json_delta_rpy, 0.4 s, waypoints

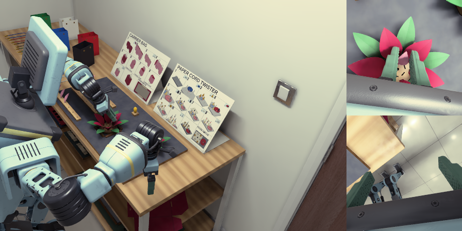R 420 -471 208, 0 0 -100, -35 -94 0, 110. L 536 39 86, 43 -22 -87, -42 -91 2, 19. Base. Camera 14 -1089 1062, 50 62 -61, 82 -57 9

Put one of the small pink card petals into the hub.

{"left": {"position": {"x": 2.8, "y": -1.3, "z": -5.4}, "grip": 0.17}}
